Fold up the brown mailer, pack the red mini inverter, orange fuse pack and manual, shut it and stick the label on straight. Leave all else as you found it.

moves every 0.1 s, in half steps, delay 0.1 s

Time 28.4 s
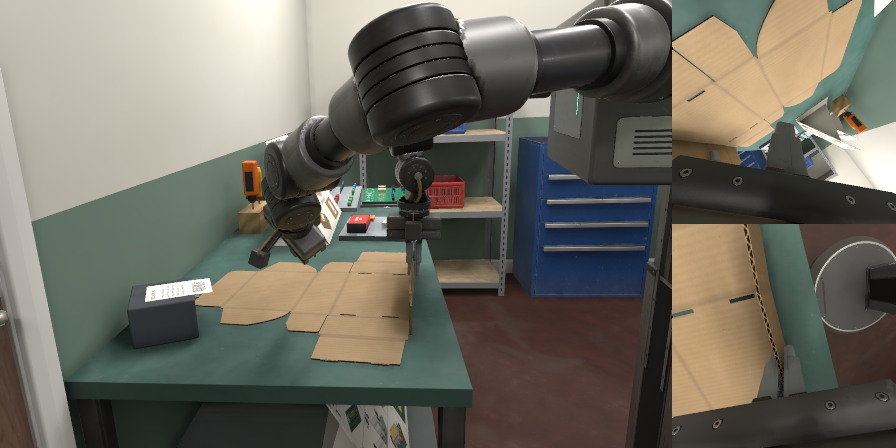C514 R535591496500600500598500481003e536491549 L473565463493558581446430545000e516496363

R501484501497500500500 L464498474515520530500
R501456501493500501500 L465504476515518530500
R503432503483500503500 L468506478517518529500
R506422509472500505500e524454588 L469506477515520530500
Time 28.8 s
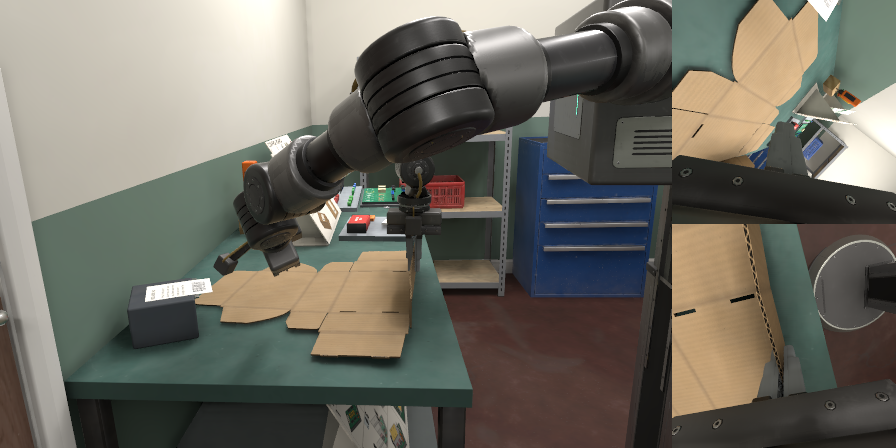C514 R535585496499600496598501480003e538486554 L466565458494548587466417543000e517501362

R507420510465500507500 L468504478515520530500
R507418510460500505500 L468504478515518530500
R507428510465500504500 L469508480514518528500
R504442507473500504500 L466506477515520530500
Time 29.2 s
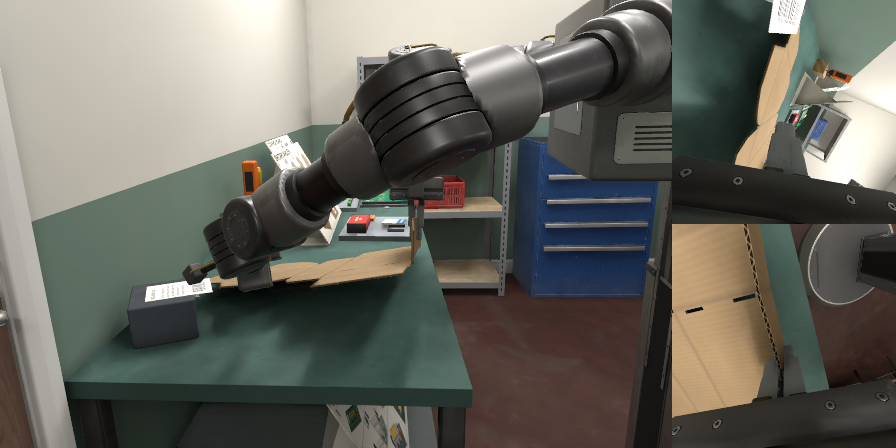C514 R537568498494596471598500480003e547480577 L459566453498537593491407537000e516507366

R503464503483500503500 L477510497512516524500
R500484500491500503500 L497516531
L509520561
L513520571
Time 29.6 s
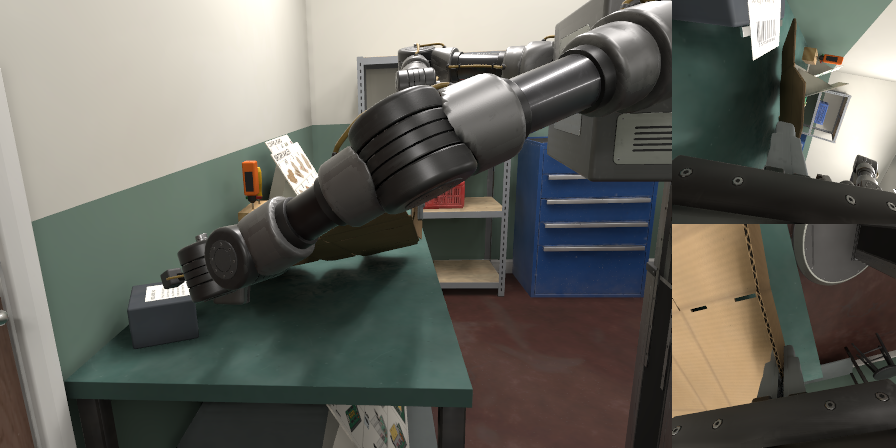C514 R537562499492592462598500480003e550479583 L456569455502531595507405530000e515514374

L513522571
L512520569
R500518497506500497500 L509516552
R499550493520500495500 L504508527
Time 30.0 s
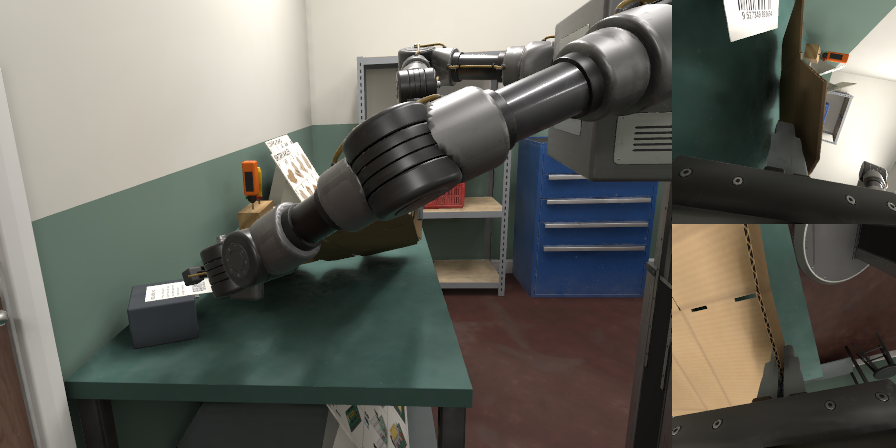C514 R537563499492593463598500480003e550480582 L459574471502531595507405531000e514517382

R499574487530500493500e450510403 L500502506
R499580484535500493500e449516390
R499578487537500495500e456528386
R499576490535498493500e465534386
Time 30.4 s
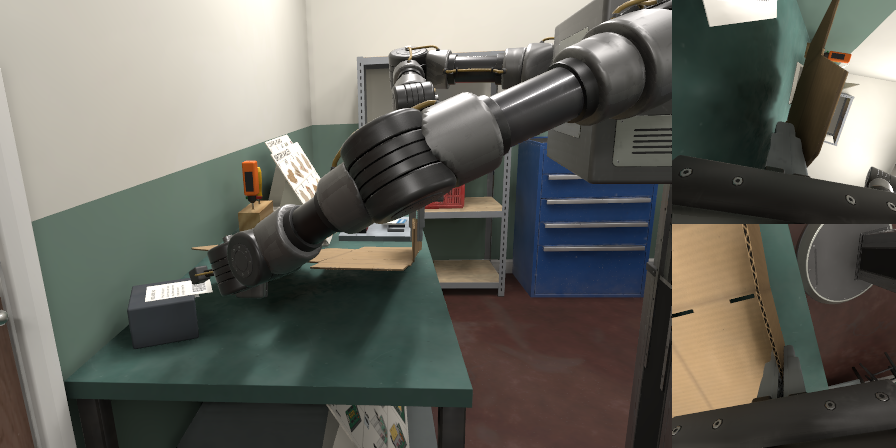C514 R536577496497598482598500480003e540484562 L459574472502531595506405530000e513518381

R500570494528498495500e476534404 Le499496504
R501552496517498497500
R501534499507498499527
hold
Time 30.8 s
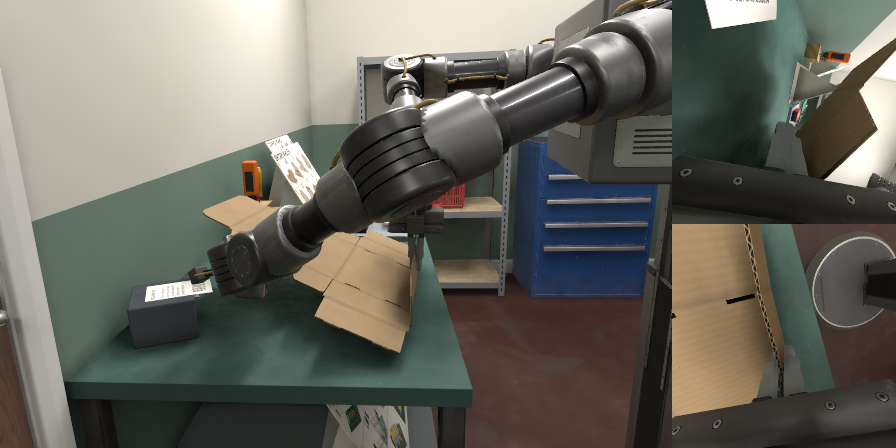C514 R536590495499600499598500480003e536491548 L459574472501531595506405530000e513517382

hold
hold
R500500500
R500500500
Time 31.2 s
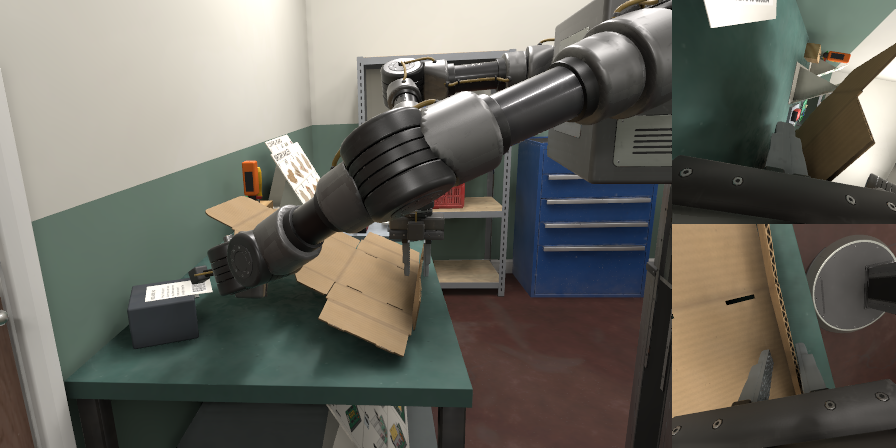C514 R536591495500600499598500480030e536491548 L459574472501531595506405530000e513517382

R496500496501500499540
R489498491501500499540
R485496487500500500540
R482494484500500500537
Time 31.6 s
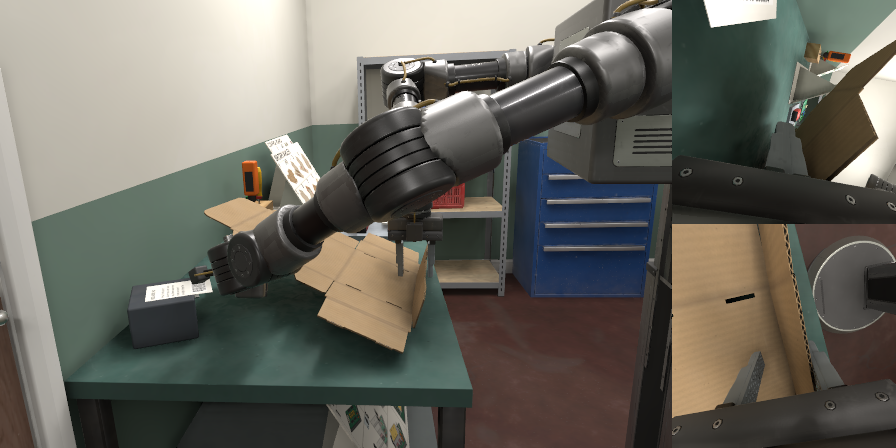C514 R535591494500600500598500480065e536491546 L459574472502531595506405531000e513517382

R485504487
R492520494
R500532500
R503538500
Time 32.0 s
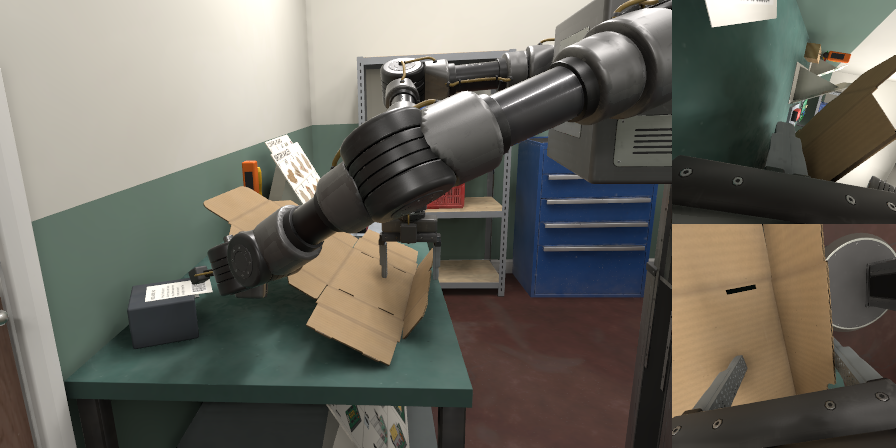C514 R532593492500600500598500480096e536493544 L459574472501531595506405530000e513517382

R503538500
R507536499
R510528499
hold
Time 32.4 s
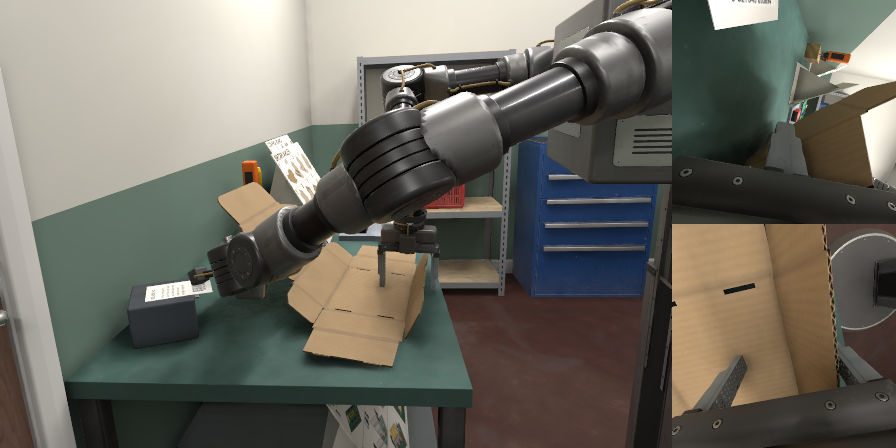C514 R531598492498600501598502480096e536497543 L459574472501530595506405530000e513518382

hold
hold
L516466490496506499500
L534436481490514498500
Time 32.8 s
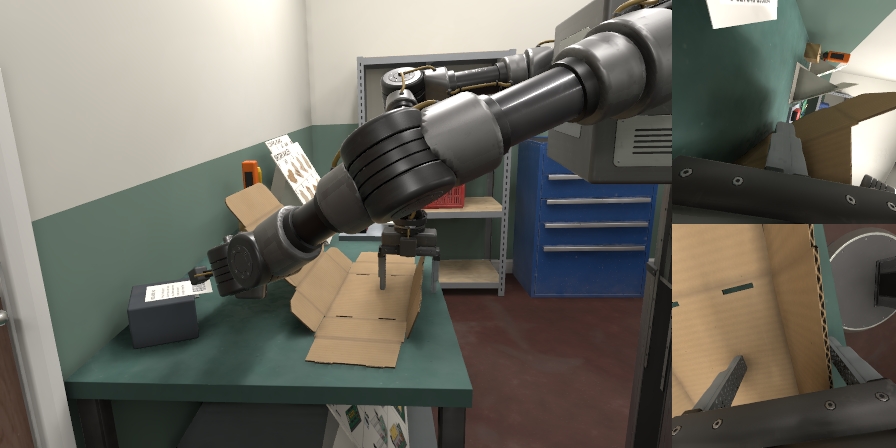C514 R531598492498600500598502480096e536497543 L460572471503531595506405531000e513515380

L557430478486516497500
L578448480486516497500
L589462480487514496500
L595472480486512497500
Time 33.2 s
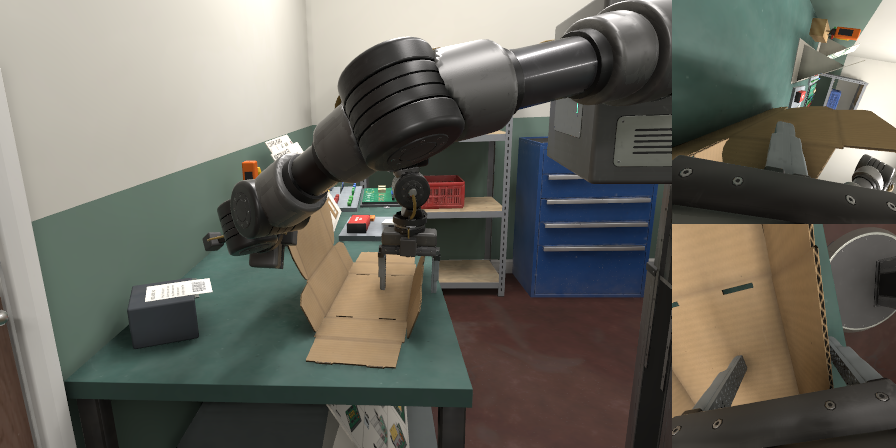C514 R531598492498600500598502480096e536497543 L477560466514541590508409540000e513499368

L598484480484508498500e518442452
Re501510501 L594492481486506500500e517452461
L577500484489504500500
L547504491
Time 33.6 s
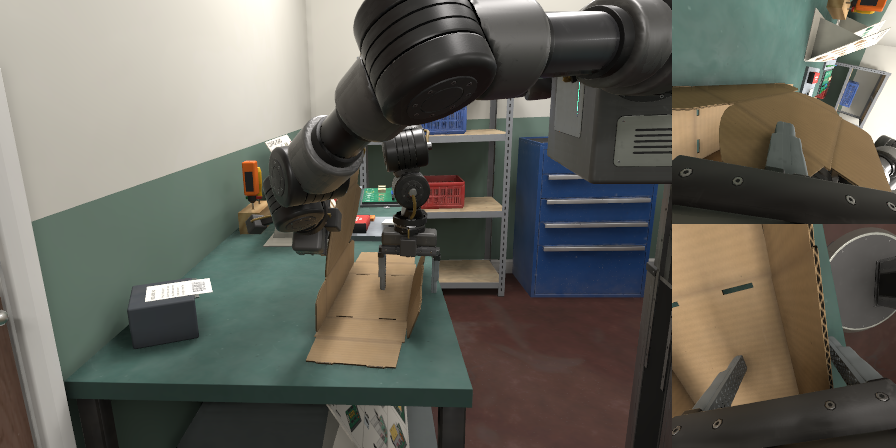C514 R531598492498600500598502480096e536497543 L494558463517548586510413547000e517489359

L486502503501502499500e500516503
L426500516511500497500
R507510502 L394508523516496499500
L389520524516492502500
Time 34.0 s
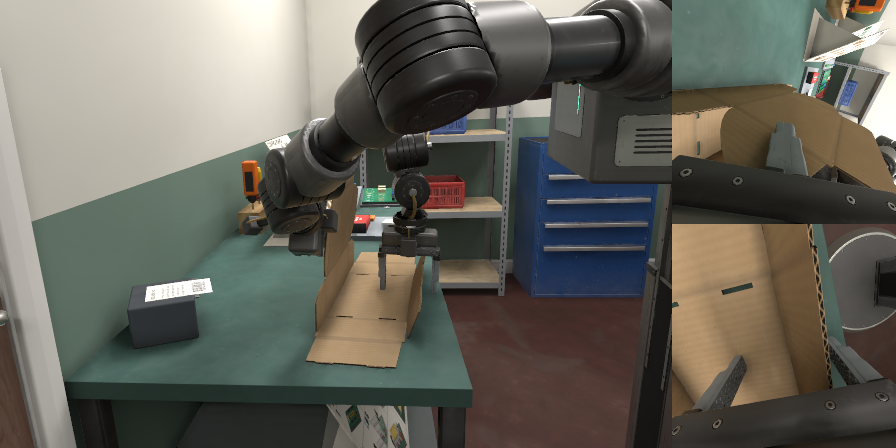C514 R531598492498600500598502480096e536497543 L480559465516542589509409541000e515495364

L395534524514488503500
R508508503499500496489 L405544520514484503500
R508494511497500494500 L422544517511484503500
R510480527497500494500e502476534 L445536512508488503500
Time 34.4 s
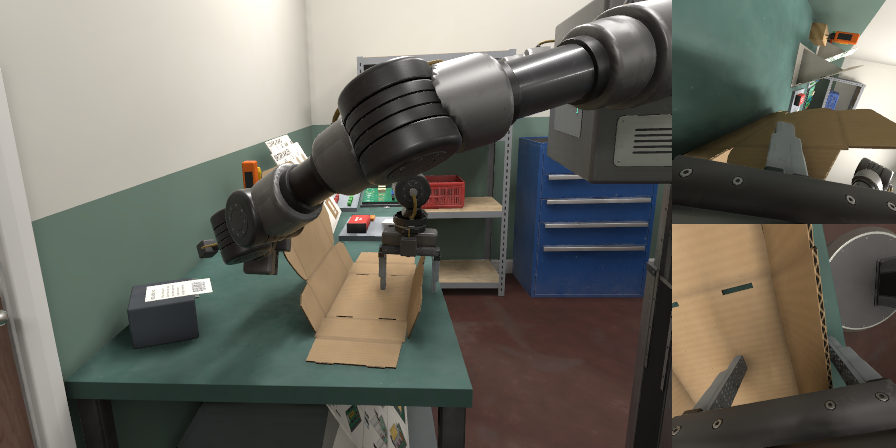C514 R532598493499600499598501480085e536497545 L462568469507534594507406534000e512509376

R511478560494500497500 L472518508506494503500
R514486586492500500500
R514492603487500501500 L499498501
R514492606487500501500
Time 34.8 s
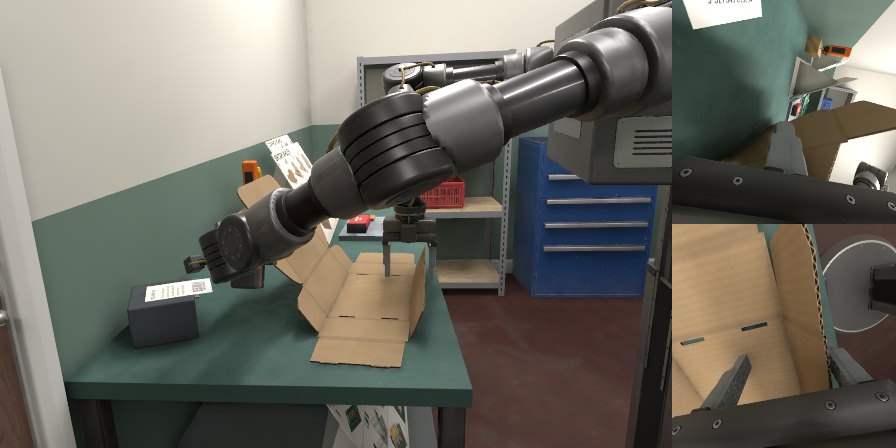C514 R534595509498600494598500480085e541493565 L460569470505533594507406532000e513513379

R513492605490500501500e555486622 L499500501500498500500
R513494602490500501500e562484613 L500500500
R509494598490500501500
R502496596490502501500
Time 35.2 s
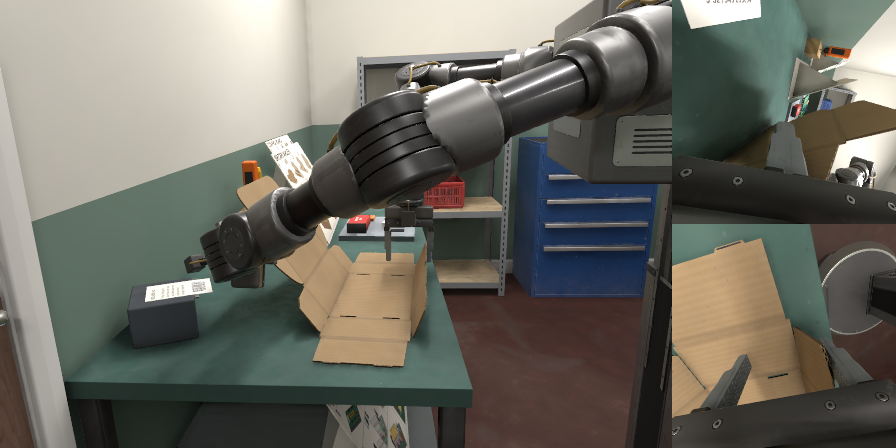C514 R537593530497599486598500481085e554491589 L459569470505532594507406532000e513513379

R472502580493502501500
R441510560
R436518537
R450522521
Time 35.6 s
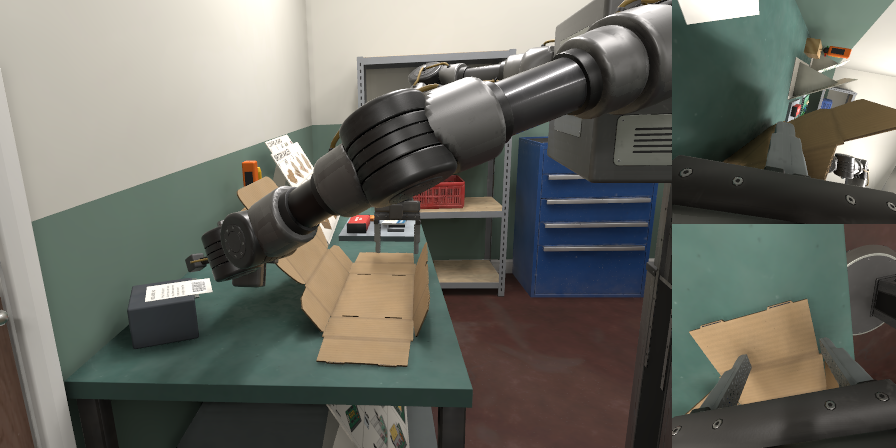C514 R528595544496598483598500480085e561492597 L460569470505533594507406532000e513513379

R474524508
R493522504
R503514503
R503514503500500500500
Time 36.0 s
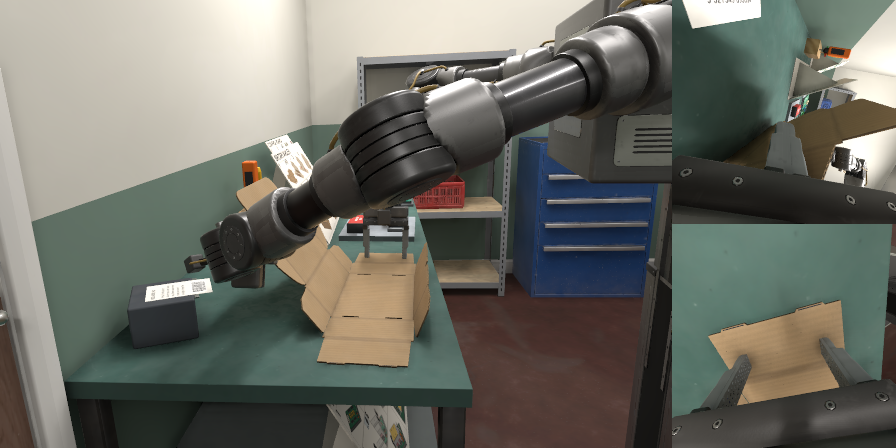C514 R524598545496598483598500480085e560494595 L460569470505532594507406532000e513513379

hold
hold
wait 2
L497500503
hold
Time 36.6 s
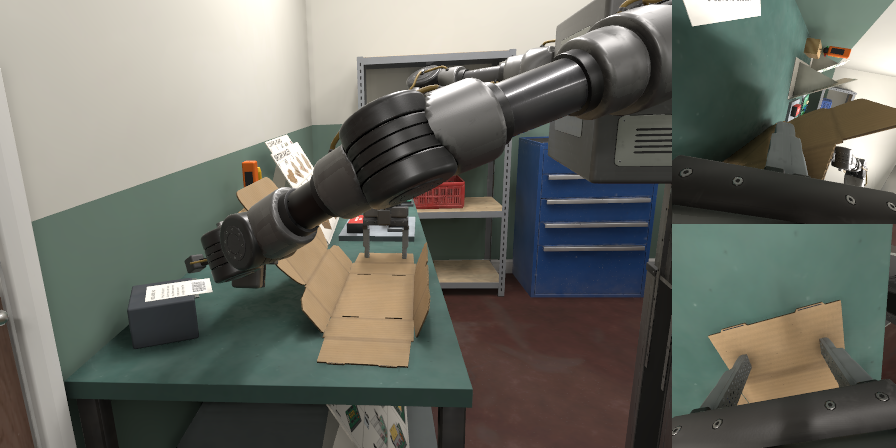C514 R524598545496598483598500480085e560494595 L460569470505532594507406532000e513513379

hold
hold
L533480493496502499500
L568462484492506497500
L591454479489508497500
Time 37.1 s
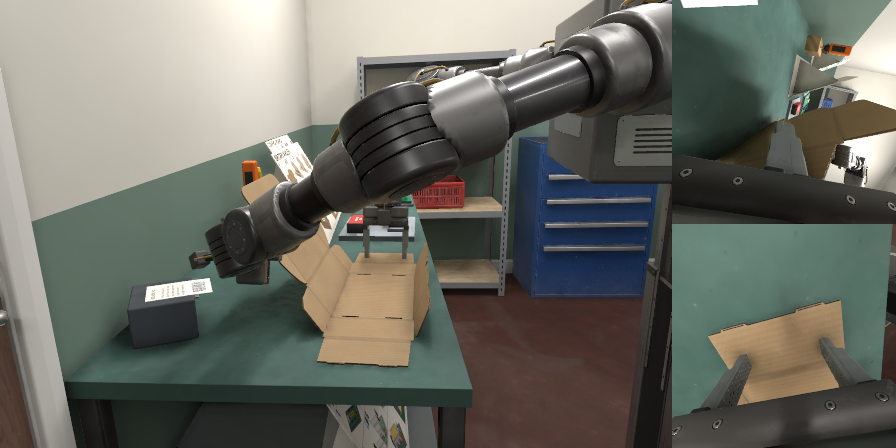C514 R524598545496598483598500480085e560494595 L466565468506535593507406535000e513507372

L595462480486508497500e515430435
L596470481486510497500e516436445
Re497502497 L596480484486510497500e518446455
L601490486484508498500
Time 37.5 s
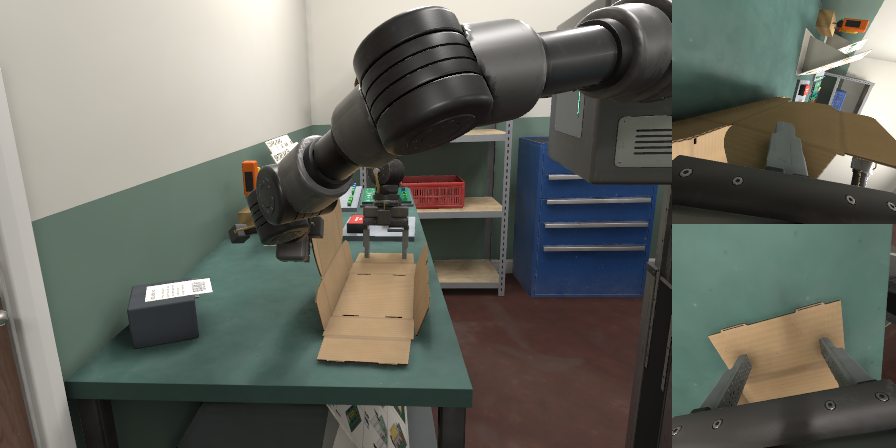C514 R524598545496598483598500480085e560494595 L486559464512544589507410543000e517495360

L601504486483504500500
L598520486483502500500
L595530486484502501500
L591544487483502503500
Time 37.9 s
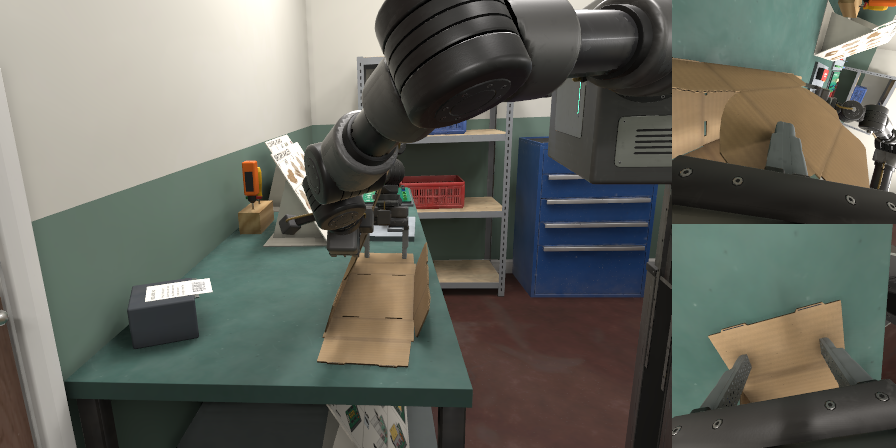C514 R524598545496598483598500480085e559493595 L510563460513555582509417554000e521491353

L584556488483502503500
L577566490484502501500
L567570491486500500500e503540500
L541548496e501530501
